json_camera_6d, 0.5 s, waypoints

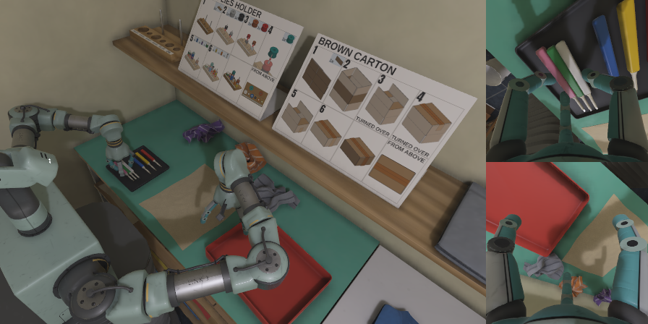R -48 173 1017, -6 70 71, -71 -53 46, 142, tips 0 -82 147, 71 41 147, -71 41 147. L -518 30 1351, -6 70 71, 67 -50 55, 41, tips 0 34 147, 20 -16 145, -20 -16 145. Base. Camera 1043, 6 -70 -71
{"right": {"position": [-0.048, 0.173, 1.017], "rotation": [-0.702, 0.477, -0.530, -0.710, -0.533, 0.460], "gripper": 0.142, "thumb": [0.000, -0.082, 0.147], "index": [0.071, 0.041, 0.147], "middle": [-0.071, 0.041, 0.147]}, "left": {"position": [-0.518, 0.030, 1.351], "rotation": [-0.739, -0.512, 0.437, 0.670, -0.498, 0.551], "gripper": 0.041, "thumb": [0.000, 0.034, 0.147], "index": [0.020, -0.016, 0.145], "middle": [-0.020, -0.016, 0.145]}, "base": [0.000, 0.000, 0.000]}

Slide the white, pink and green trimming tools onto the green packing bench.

{"right": {"position": [-0.048, 0.173, 1.017], "rotation": [-0.701, 0.478, -0.529, -0.710, -0.534, 0.459], "gripper": 0.142, "thumb": [0.000, -0.082, 0.147], "index": [0.071, 0.041, 0.147], "middle": [-0.071, 0.041, 0.147]}, "left": {"position": [-0.517, 0.015, 1.336], "rotation": [-0.739, -0.512, 0.437, 0.670, -0.498, 0.550], "gripper": 0.026, "thumb": [0.000, 0.020, 0.143], "index": [0.015, -0.007, 0.142], "middle": [-0.014, -0.006, 0.142]}, "base": [0.000, 0.000, 0.000]}
